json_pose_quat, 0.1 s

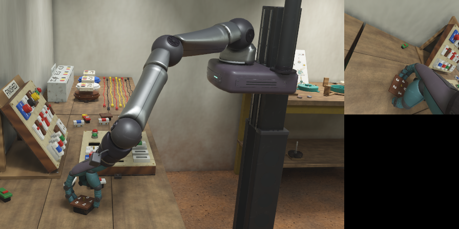R 596 418 33, 0 0 -100, 87 -50 0, 58, tips 15 9 125, 24 81 125, 6 82 126, -10 40 66, -21 39 60. Base. Camera 549 1355 559, -18 -94 -28, -98 17 6
{"arm": {"position": [0.596, 0.418, 0.033], "rotation": [0.000, 0.865, 0.501, 0.000], "gripper": 0.058, "thumb": [0.015, 0.009, 0.125], "index": [0.024, 0.081, 0.125], "middle": [0.006, 0.082, 0.126], "ring": [-0.010, 0.040, 0.066], "little": [-0.021, 0.039, 0.060]}, "base": [0.000, 0.000, 0.000]}

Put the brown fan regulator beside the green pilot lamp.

{"arm": {"position": [0.596, 0.418, 0.031], "gripper": 0.050, "thumb": [0.015, 0.013, 0.125], "index": [0.024, 0.076, 0.125], "middle": [0.006, 0.077, 0.126], "little": [-0.021, 0.039, 0.059]}, "base": [0.000, 0.000, -0.001]}
